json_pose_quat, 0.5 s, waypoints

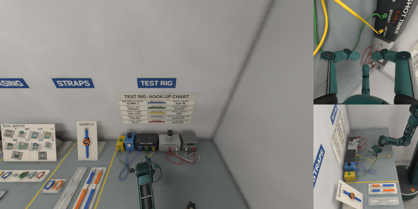R 493 29 900, 69 -30 -66, 48 -48 73, 31, tips 0 -24 137, 20 12 137, -20 12 137. Base. Head 0 33. Camera 119 0 1640, 84 0 -55, 0 -100 0
{"arm": {"position": [0.493, 0.029, 0.900], "rotation": [0.317, 0.818, 0.399, 0.268], "gripper": 0.031, "thumb": [0.000, -0.024, 0.137], "index": [0.020, 0.012, 0.137], "middle": [-0.020, 0.012, 0.137]}, "base": [0.000, 0.000, 0.000], "head": [-0.001, 0.579]}

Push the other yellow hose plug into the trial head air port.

{"arm": {"position": [0.404, 0.031, 0.897], "rotation": [0.289, 0.928, 0.141, 0.187], "index": [0.021, 0.012, 0.137], "middle": [-0.021, 0.012, 0.137]}}
